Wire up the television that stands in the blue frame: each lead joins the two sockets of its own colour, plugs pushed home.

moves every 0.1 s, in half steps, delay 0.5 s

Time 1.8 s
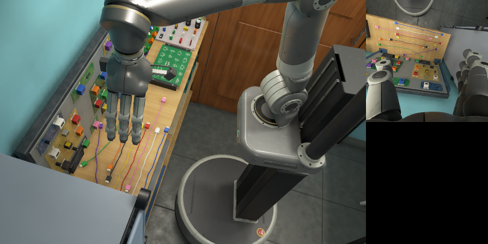C556 R482659365500600500488500401152t500408676i530590678m500590678r470590678e576583397

hold
B500500497
B499500491
B499500481
B499500472
R498500502 B498500463
B497500455
B497500447
R501498502 B497500441
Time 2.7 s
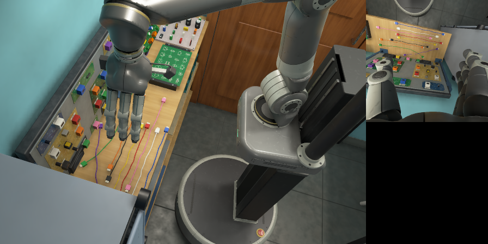C556 R482659367500600500486500401152t500408676i530590678m500590678r470590678e576583398

R501500504 B496500436
R501500502 B496500431
B496500426
B495500423
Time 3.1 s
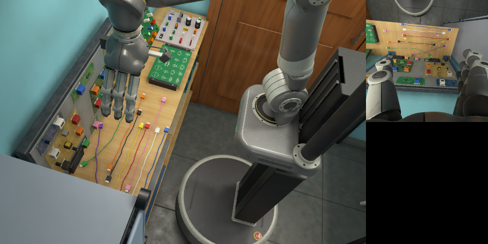C556 R480659381500600500476500403152t500408676i530590678m500590678r470590678e576583402

B495500422
R503500501 B495500420
B496500421
B496500422
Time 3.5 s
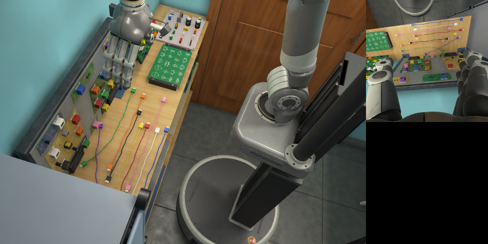C556 R480659408500600500457500409152t500408676i530590678m500590678r470590678e579583409

B496500426
B495500429
B496500433
B496500438
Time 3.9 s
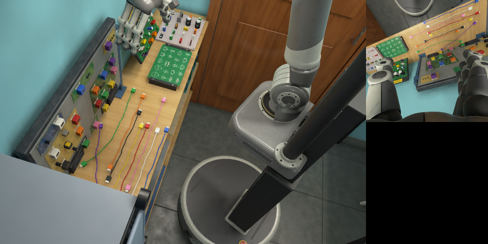C556 R489659444500600500434500424152t500408676i530590678m500590678r470590678e583583417

B497500446
R499500497 B497500453
B498500461
B498500469
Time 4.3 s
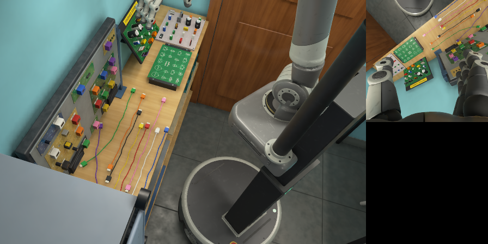C556 R502659468500600500421500439152t500408676i530590678m500590678r470590678e590583423

B498500478
R498500499 B499500487
B498500496
R498500499 B488500501
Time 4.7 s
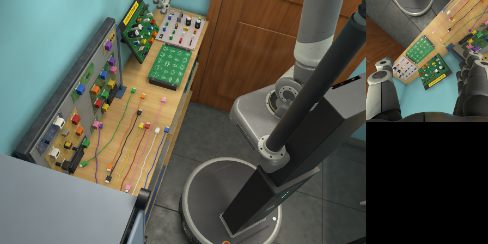C556 R518659487500600500411500455152t500408676i530590678m500590678r470590678e595583426

B473500501
B460500499
B457500499
B463500499
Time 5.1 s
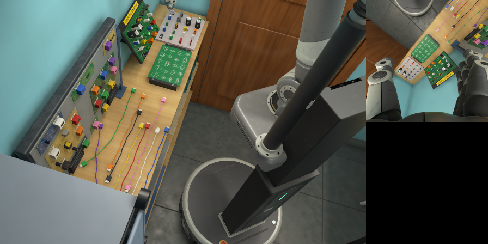C556 R523659492500600500408500461152t500408676i530590678m500590678r470590678e597583428

B476500499
B492500501
B500500508
B501500519
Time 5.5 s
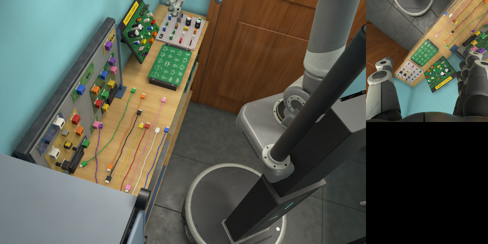C556 R527659482500600500408500460152t500408676i530590678m500590678r470590678e601583418

B500500531
R499496493 B500500541
B500500549
B500500556
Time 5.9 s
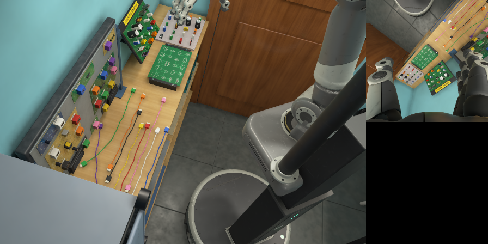C556 R531658472500600500408500460152t500408676i530590678m500590678r470590678e606583407

R501500498 B500500563
R500500496 B500500569
R499500497 B501500573
B501500576
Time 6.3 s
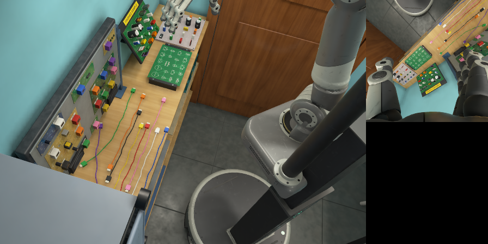C556 R522658461500600500413500451152t500408676i530590678m500590678r470590678e603583406

B500500577
B500500576
B500500575
B500500571
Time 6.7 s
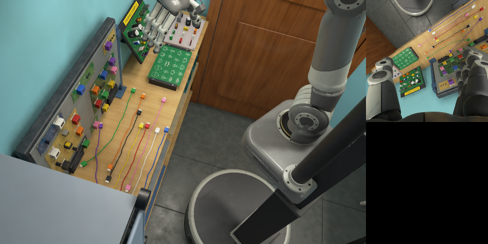C556 R509659441500600500423500437152t500408676i530590678m500590678r470590678e598583400

B500500566
B500500560
B500500554
B500500545
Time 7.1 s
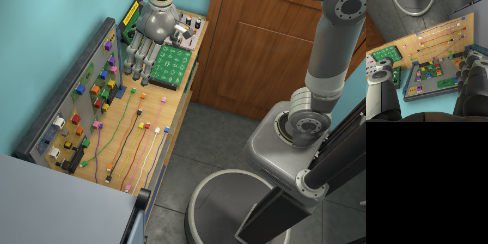C556 R496659407500600500442500418152t500408676i530590678m500590678r470590678e594583392

B500500535
R500500504 B500500525
B500500515
hold
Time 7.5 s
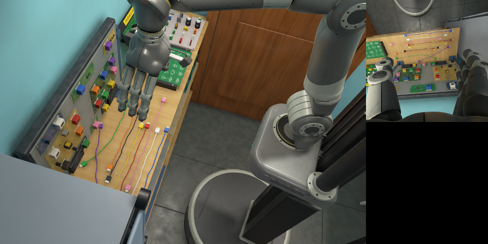C556 R493659380500600500460500409152t500408676i530590678m500590678r470590678e591583385

R501500502
hold
hold
hold
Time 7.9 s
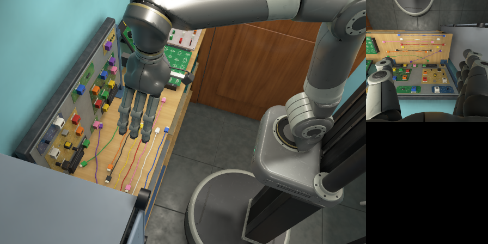C556 R493659367500600500469500405152t500408676i530590678m500590678r470590678e591583380

hold
hold
R500502500e500490500
Re498482501
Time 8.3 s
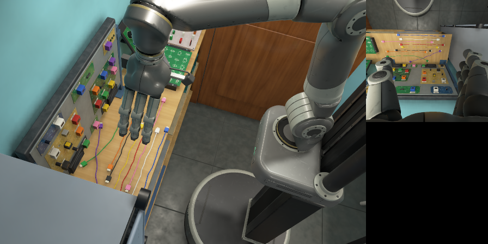C556 R493659366500600500469500405152t500408676i530590678m500590678r470590678e591583380

Re498478501
Re497474499
Re497470499
Re496466499
Re496464499
Re494462500
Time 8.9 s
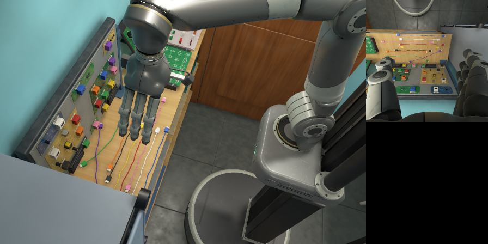C556 R493659366500600500469500405152t500408676i530590678m500590678r470590678e591581380

Re494462500
Re494462500
Re492462501
Re492462501
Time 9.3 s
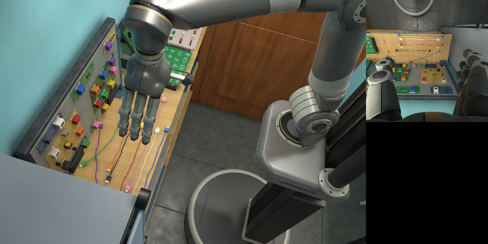C556 R493659366500600500469500405152t500408676i530590678m500590678r470590678e590575380

Re491462499
Re491466499
Re491470499
Re494474500
